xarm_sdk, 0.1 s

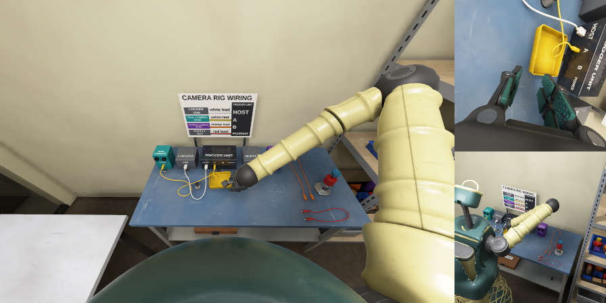R 555 -33 104, 40 19 -90, 92 -4 39, 40. Base. Camera 131 0 780, 70 0 -72, 0 -100 0
arm.set_servo_cartesian([554.8, -33.5, 104.1, 156.3, -10.8, 92.0])
arm.set_gripper_position(301)
base.move(0.0, 0.0, 0.0)

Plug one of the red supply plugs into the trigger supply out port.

arm.set_servo_cartesian([540.0, -94.9, 106.9, 160.0, -4.9, 91.5])
base.move(-0.1, 0.0, 0.0)
